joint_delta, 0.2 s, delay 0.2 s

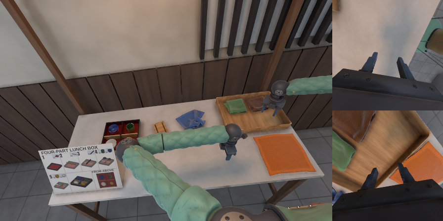R joints 98 44 -122 100 -90 62 -89, 781 -261 941, 0 0 -100, -60 -80 0, 56. L joints 65 42 -91 128 65 -88 -3, 532 80 923, 0 0 -100, -100 -1 0, 55. Torso joints 798. Base. Camera 46 353 1878, 67 4 -74, -6 -99 -10

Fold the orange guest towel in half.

R513565481579461499675500 L502409499456501483542500 T499 B500500500
